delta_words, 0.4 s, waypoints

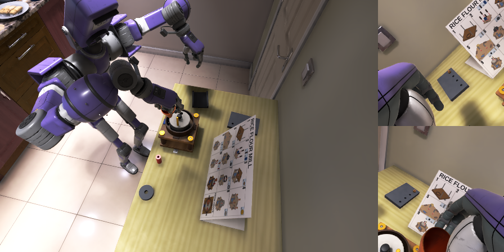R -69 584 466, 2 98 18, 99 0 -12, 46, tips 15 15 124, 24 76 125, 6 76 125, -10 43 56. L 26 622 756, -1 100 1, -89 -1 46, 21, tips 15 -22 124, 15 -71 125, 6 -44 74, -10 -40 66. Base. Camera 1786, 1 83 55, 100 -1 0

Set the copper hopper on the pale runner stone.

R right 36 down 87 away 95 tipaway 4 ccw 4 tipright 1 close 14t501513498i499493499m500494498r500499500 L down 1 close 1t500500500i500500500m500500499r500500500 B500500500
